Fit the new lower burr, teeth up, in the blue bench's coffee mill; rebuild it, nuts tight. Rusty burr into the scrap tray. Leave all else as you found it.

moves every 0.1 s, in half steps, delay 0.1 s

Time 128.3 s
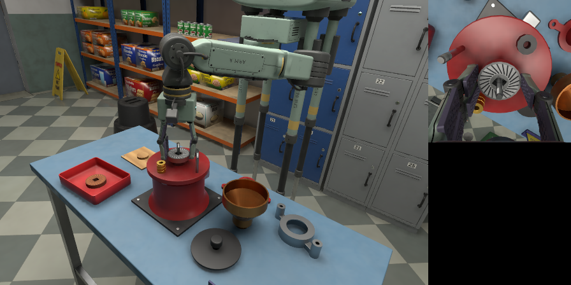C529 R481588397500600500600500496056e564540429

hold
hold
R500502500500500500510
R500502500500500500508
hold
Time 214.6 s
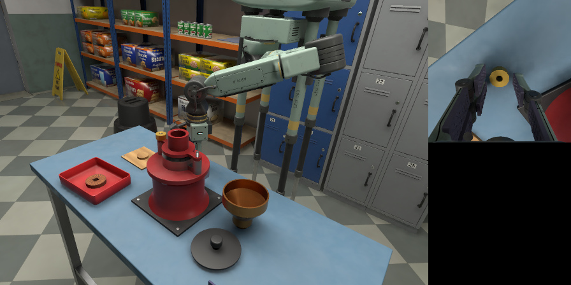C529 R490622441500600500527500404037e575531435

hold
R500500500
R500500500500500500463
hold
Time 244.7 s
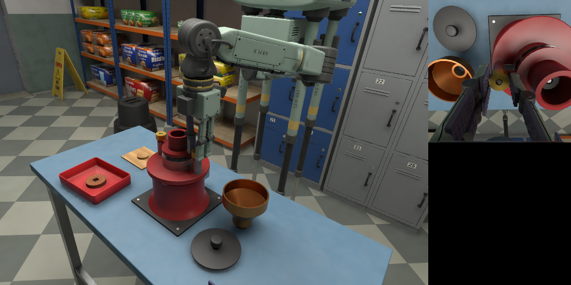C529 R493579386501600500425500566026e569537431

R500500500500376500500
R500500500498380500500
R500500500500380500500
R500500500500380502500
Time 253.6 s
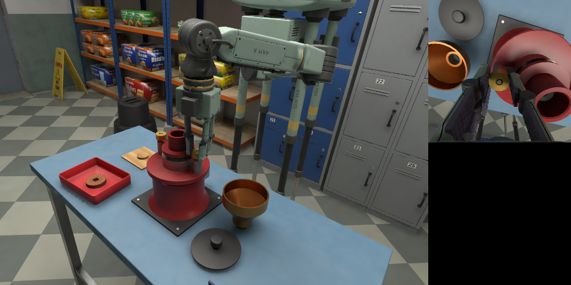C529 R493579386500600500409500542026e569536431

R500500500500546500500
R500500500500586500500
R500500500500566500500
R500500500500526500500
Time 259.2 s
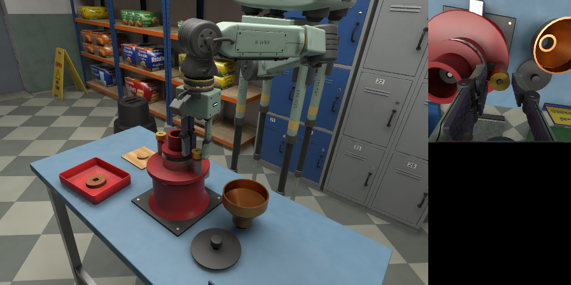C529 R493579386500600500585500448034e569525435

R500500500500426500500
R500500500500470500500
hold
hold
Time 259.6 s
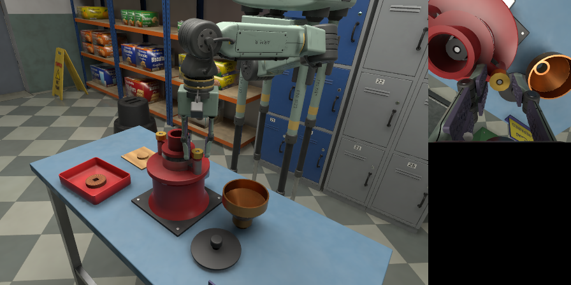C529 R493579386500600500600500501034e569525435

R500500500500550500466
R500500500500600500500
R500500500500622500500
R500500500500624500500
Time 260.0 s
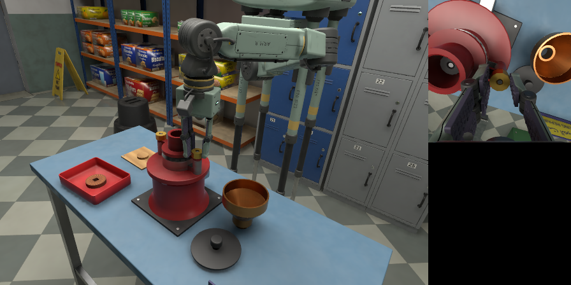C529 R493579386500600500590500457027e569527434

R500500500500624500500
R500500500500624500500
R500500500500624500500
R500500500500622500500
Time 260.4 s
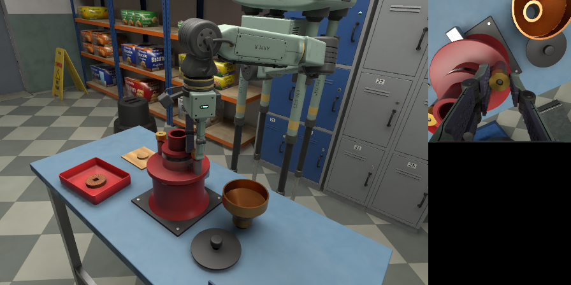C529 R493579386500600500522500402026e570532433

R500500500500622500500
R500500500500622500500
R500502500500622500500
R500500500500624500500e498498500
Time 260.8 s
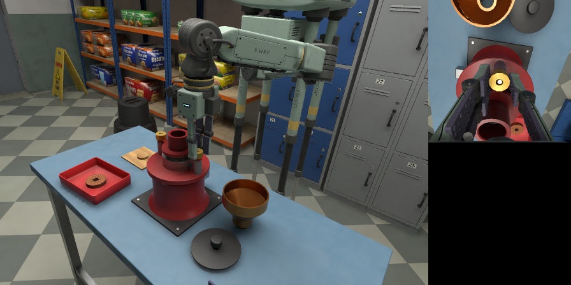C529 R493579386500600500439500421026e570536432

R500500500500626500500
R500500500500624500500
R500500500500624500500
R500500500500606500500
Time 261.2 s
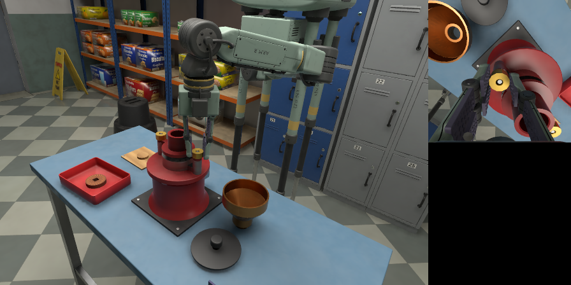C529 R493579386500600500400500499026e569537431

R500500500500528500500
R498498500500440500500
R500494500500394500500
R500492500500384500500
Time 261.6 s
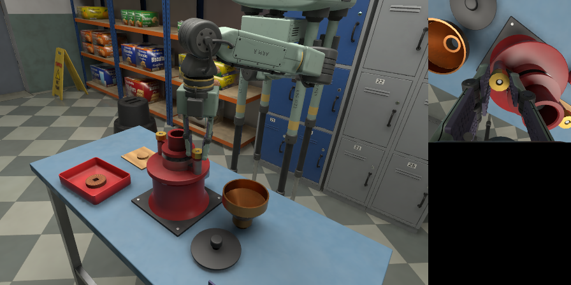C529 R493579386500600500400500501026e569538431

R500490500500382500500
R500490500500386500500e499472508
R500490500500384500500
R500490500500384500500
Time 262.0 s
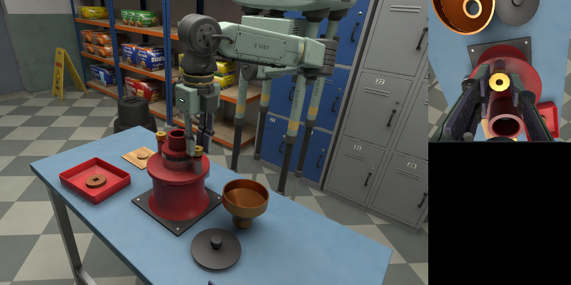C529 R493577386500600500425500434026e569533432

R500490500500384500500
R500492500500384500500e500488504
R500494500500384500500e502490504
R500496500500392500500
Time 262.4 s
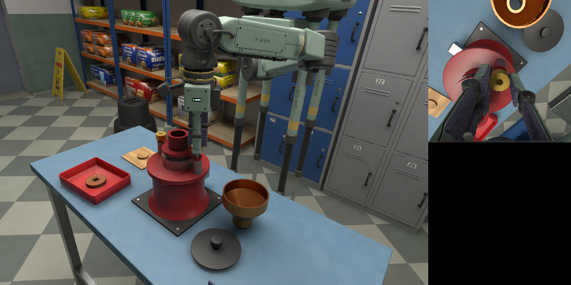C529 R493576386500600500499500400026e569528434

R500496500500430500500
R502498500500472500500
hold
R500500500
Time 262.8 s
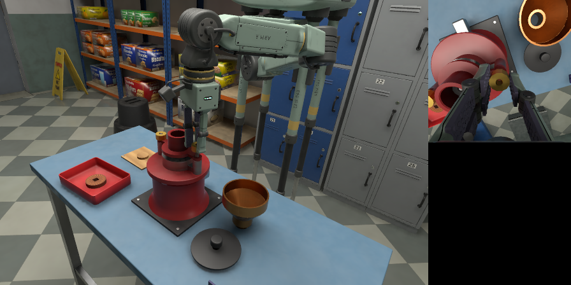C529 R493575386500600500549500413026e569526434

hold
R500504500
R500508500
R500512500
R500514500
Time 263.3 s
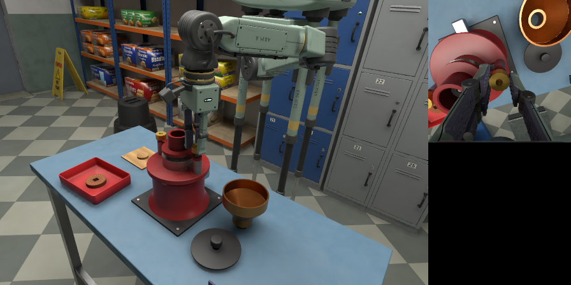C529 R493576386500600500549500413026e569527434

R500514500
R500512500500508500500
R500506500500550500500
R500502500500594500500
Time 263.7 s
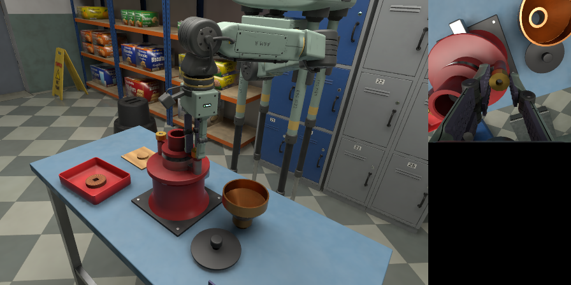C529 R493579386500600500544500410026e569528434

R500500500500618500500
R500500500500620500500
R500498500500624500500
R500500500500616500500
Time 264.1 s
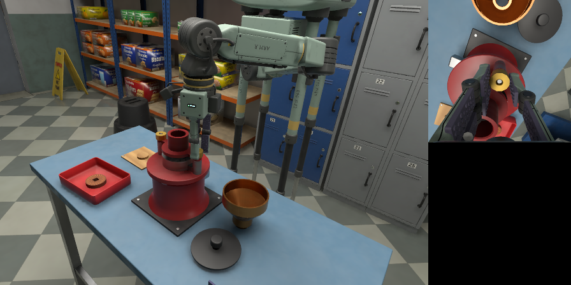C529 R493579386500600500473500404026e569532433

R500500498500572500500
R500500500500528500500
hold
hold
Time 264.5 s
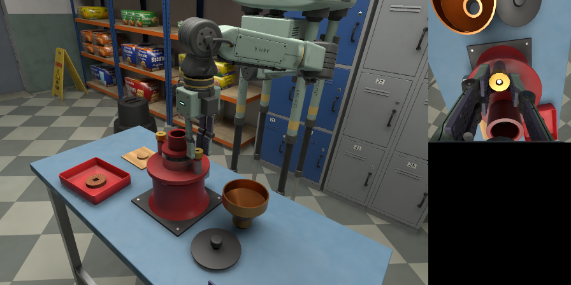C529 R493579386500600500426500432026e569535432

R500502500
R500502500500500500511
R500502500
hold
hold
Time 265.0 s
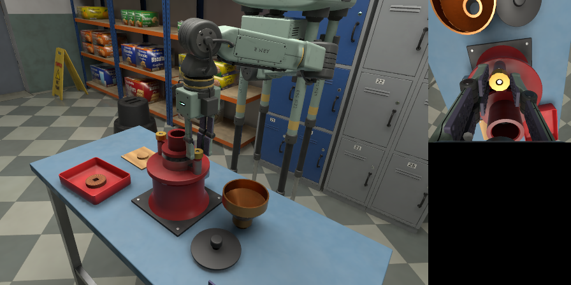C529 R493579386500600500426500432033e569535432

R500500500502500502500
R500500498509500509500
R502500498519500518500
R502500496524500522500
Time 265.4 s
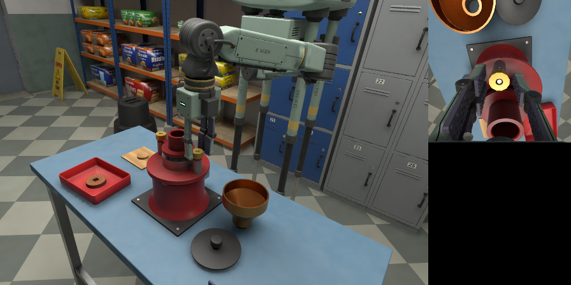C529 R493579386498600503426500432037e570536432

R502502496526500524500
R502502498528500524500
R504502498528500524500
R504502496528500526500
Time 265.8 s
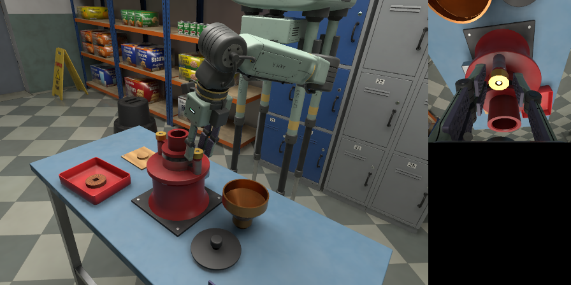C529 R494579386481596521426500432037e571543431

R502502496526500526500
R502502498526500524500
R502502498528500524500
R502504498528500524500
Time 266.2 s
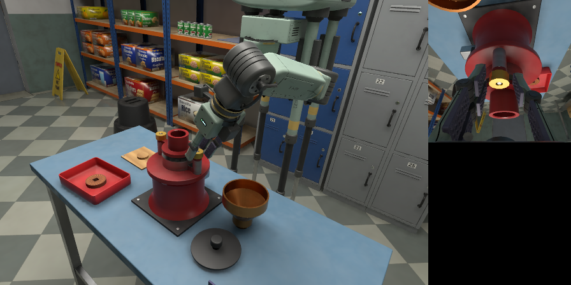C529 R494580385466587537426500432037e571551429

R502504496528500524500
R500504498526500524500
R502504498526500524500
R502504498526500524500
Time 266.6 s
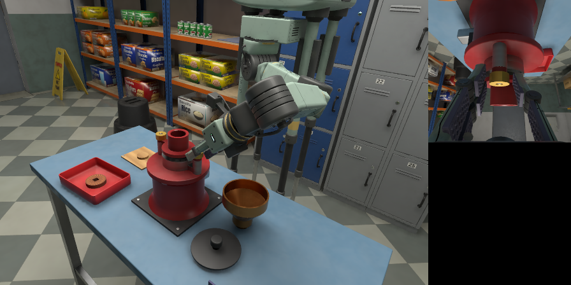C529 R495580384450568554426500432037e568558428

R500504498522500522500
R500504500515500513500
hold
hold
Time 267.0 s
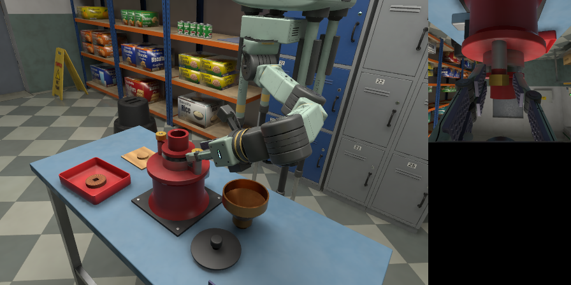C529 R495581384441550564426500432037e565564428

R500500500500500500463
hold
hold
hold
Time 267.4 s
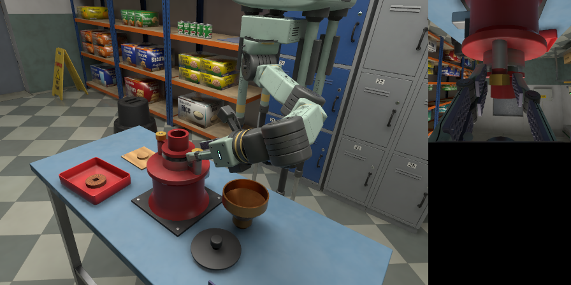C529 R495581384441550564426500432035e565565428

hold
hold
hold
hold
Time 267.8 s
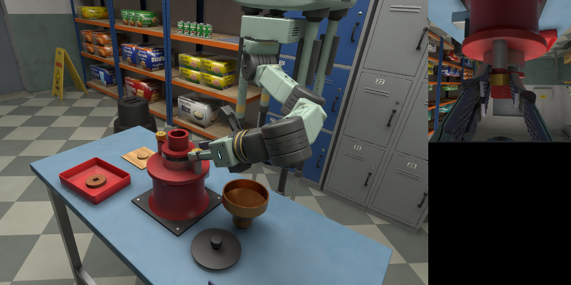C529 R495581384441550564426500432027e565564428

hold
hold
R500496500
R500490500
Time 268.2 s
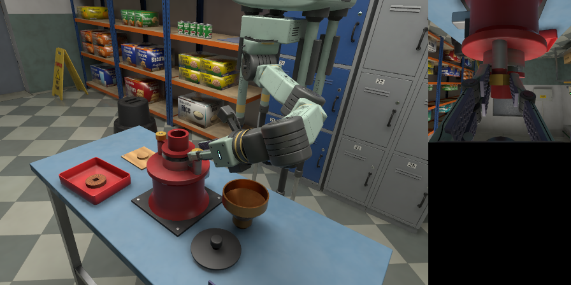C529 R495581384441550564426500432026e565564428

R500480500
R500472500
R500460500
R504452500498502500500
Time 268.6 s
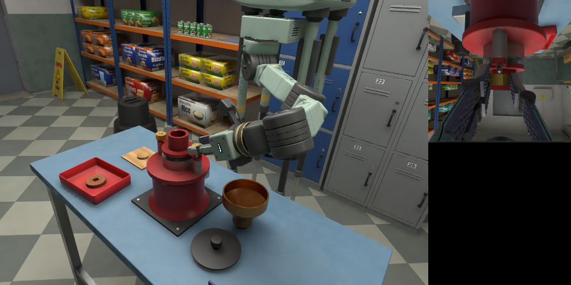C529 R495577384441550564426500432026e564563428

R520458498488502495500
R541472495477504492500e535454509
R559486495471504490500e559444517
R567498495469504490500e567448521
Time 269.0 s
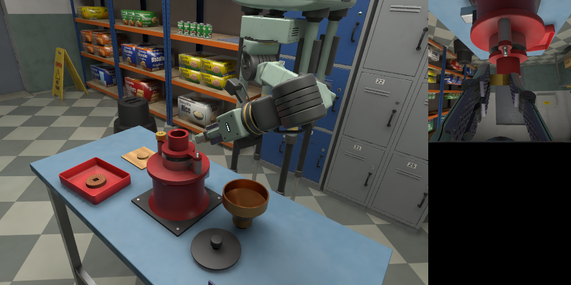C529 R501569384445559559425495434026e567555428

R569506493469506488500e562460527
R569510491469506488500e556470524
R567512493469508488500e554464526
R569516493469508486500e556462532
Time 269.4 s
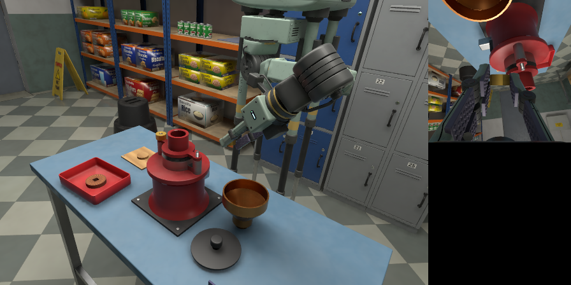C529 R515570382453576545422488439026e580547433

R565520493469508486500e554470534
R565524493469508486500
R561530493471508486500
R559536493471508486500
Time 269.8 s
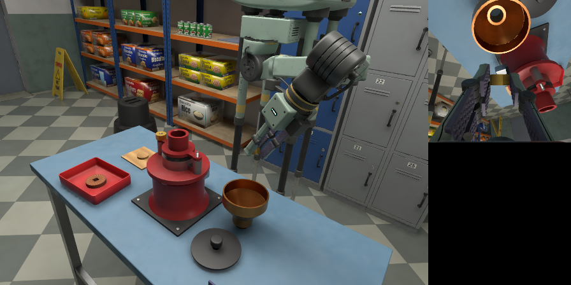C529 R529575381464588529417483447026e592540440

R555542494471508484500
R550544496471508484500
R547548494471510484500
R545552493471510484500
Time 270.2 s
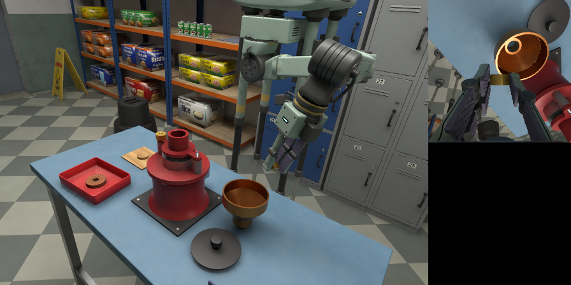C529 R540584380476596511412483456026e602540447

R541552495473508482500
R541554495473508482500
R535556495473510482500
R530558496473510482500
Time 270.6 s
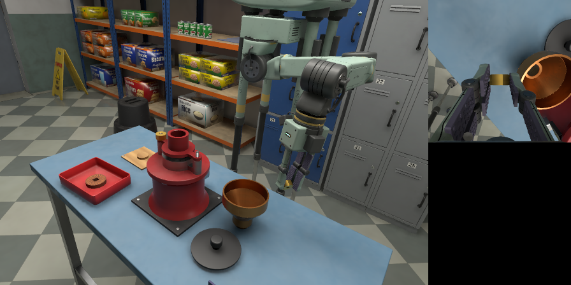C529 R549596379489599493407487466026e610542454

R524560498473508480500
R520564498473508480500
R514566497473510480500
R510560497477508480500
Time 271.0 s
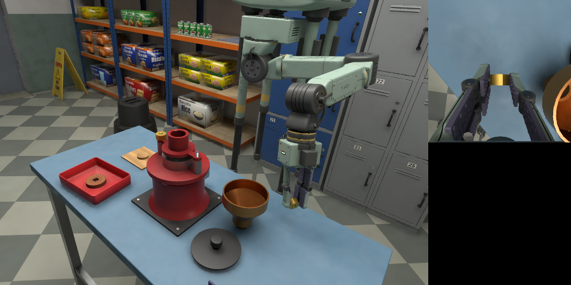C529 R553607378501597476404494473026e614544459

R506548498485506487500
R502530500
R500514502
hold
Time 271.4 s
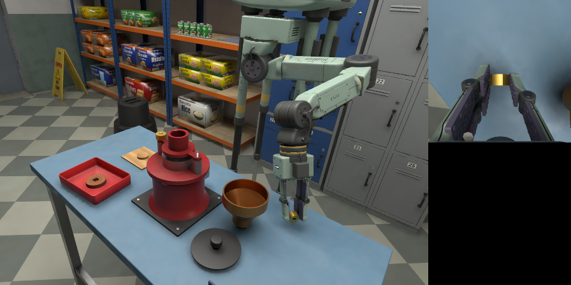C529 R555618378508593465403500478026e615546460

hold
hold
R502510500
R502520500
R500520500
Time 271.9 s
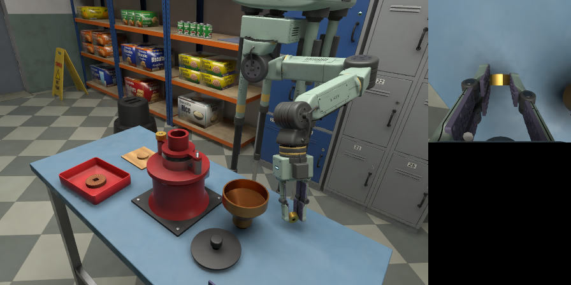C529 R555618378508593465403500478026e615546459

R500514500500500500513
hold
hold
R500500500
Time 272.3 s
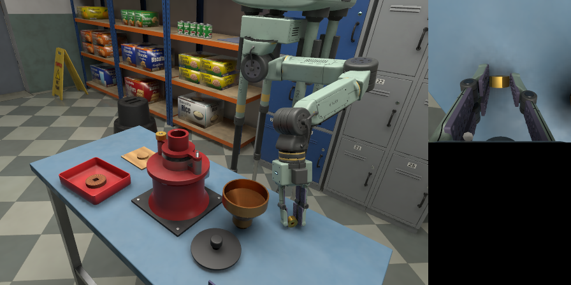C529 R555622378508593465403500478032e615548459

hold
hold
hold
hold
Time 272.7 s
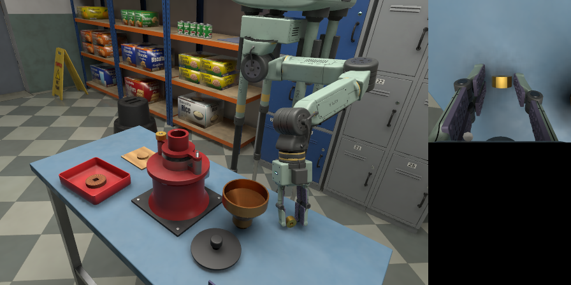C529 R555622378508593465403500478039e615548459

R500498498512498503500
R500498496524498506500
R498496496532500506500
R498496498534502507500
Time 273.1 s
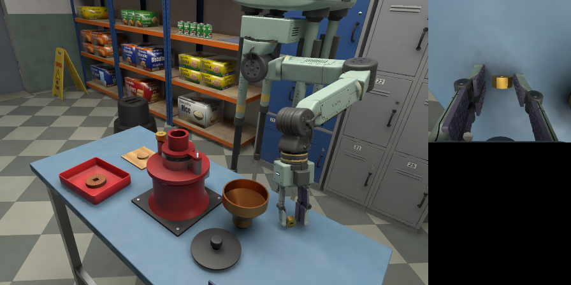C529 R555622377506596473403500477039e614548457

R500498496533500509500
R500500496533500509500
R498500496534500507500
R498500496534500507500
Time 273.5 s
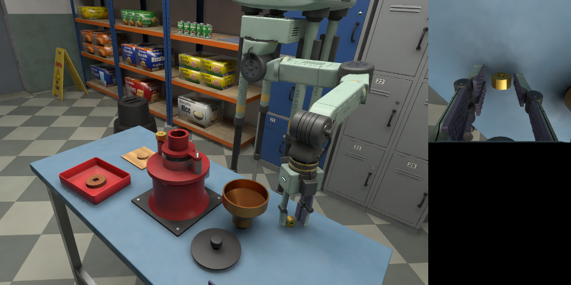C529 R555621377501600494403500477039e608550451

R498500496534500507500
R500502496534500507500
R500502498532500506500
R500504498528500506500
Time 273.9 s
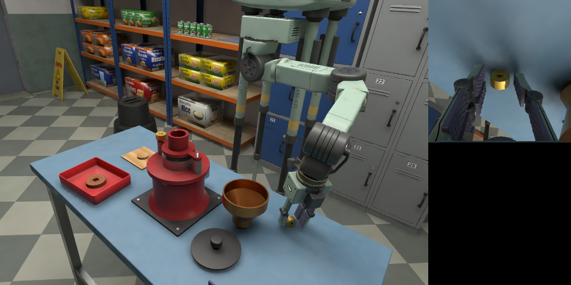C529 R555621376495597522403500477039e598553443

R498502498518500503500
hold
hold
R502500502498500500461
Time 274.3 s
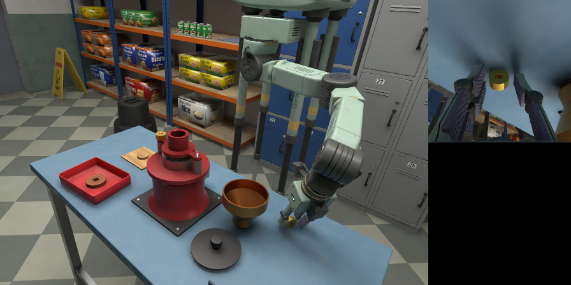C529 R554622376492593535403500477039e591556438

hold
hold
hold
hold
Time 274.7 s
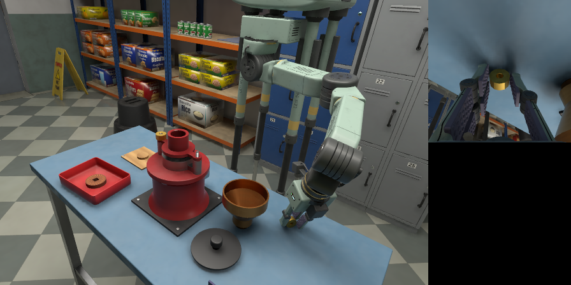C529 R555622376492593535403500477028e592556438

hold
hold
hold
hold
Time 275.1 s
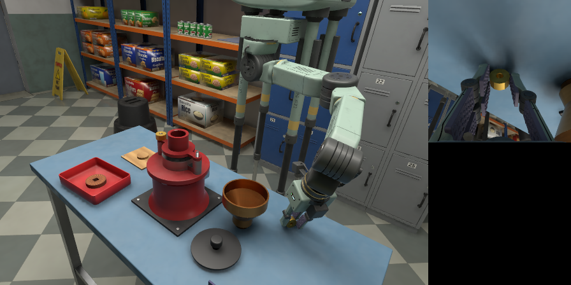C529 R555622376492593535403500477027e592556438

hold
R500496500488500497500
R500494502474500494500
R500490504465500491500
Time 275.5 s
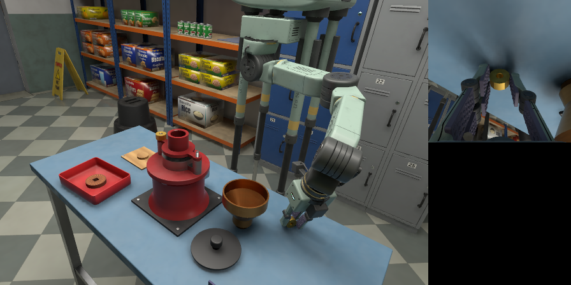C529 R555622376492594534403500477027e594555439

R500490504463500491500
R498494506464500493500
R498496506464500493500
R500498506462500493500
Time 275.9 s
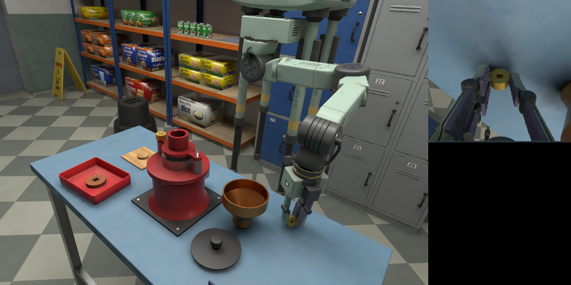C529 R554620377499600507403501477027e604550448

R500500504462500493500
R500504504463500491500
R498508504465500491500
R500508506466500493500
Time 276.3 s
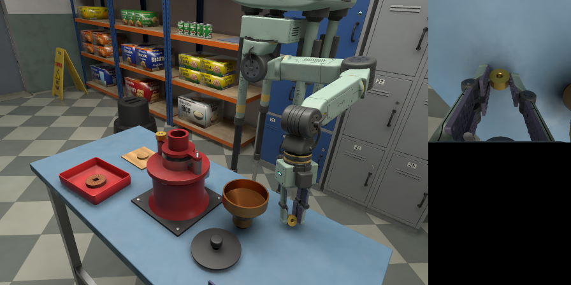C529 R554620378505598479403500477027e612546456

R500508504468500494512
R500506502480500496500
hold
R500500500500500500500
